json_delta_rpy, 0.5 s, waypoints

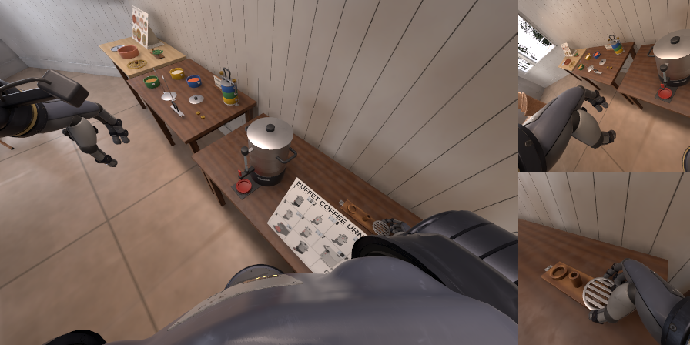R 188 -638 778, 48 39 -79, 64 -77 0, 48, tips 15 3 124, 15 87 125, 6 44 69, -10 40 61, -21 40 55. L 430 200 1319, 0 0 -100, -99 11 0, 47, tips 15 -16 125, 24 -78 126, 6 -78 126, -10 -40 66, -21 -39 59. Base. Camera 119 -20 1586, 54 -15 -83, -27 -96 0

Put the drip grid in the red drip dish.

{"right": {"position": {"x": 27.3, "y": 21.4, "z": 53.8}, "rotation": {"roll": 0.0, "pitch": 0.1, "yaw": 7.1}, "grip": 0.34, "thumb": {"thumb_x": 0.3, "thumb_y": 9.0, "thumb_z": 0.2}, "index": {"index_x": 0.0, "index_y": -9.0, "index_z": 0.0}, "middle": {"middle_x": 0.0, "middle_y": 0.0, "middle_z": -4.9}, "ring": {"ring_x": 0.0, "ring_y": 0.0, "ring_z": -3.0}, "little": {"little_x": -0.3, "little_y": 0.8, "little_z": -3.2}}, "left": {"position": {"x": -0.2, "y": 0.1, "z": 0.2}, "thumb": {"thumb_x": 0.1, "thumb_y": 0.3, "thumb_z": 0.0}, "index": {"index_x": -0.4, "index_y": -0.4, "index_z": 0.0}, "middle": {"middle_x": 0.0, "middle_y": -0.5, "middle_z": 0.0}, "ring": {"ring_x": 0.0, "ring_y": 0.0, "ring_z": 0.2}, "little": {"little_x": 0.3, "little_y": 0.0, "little_z": 0.0}}}
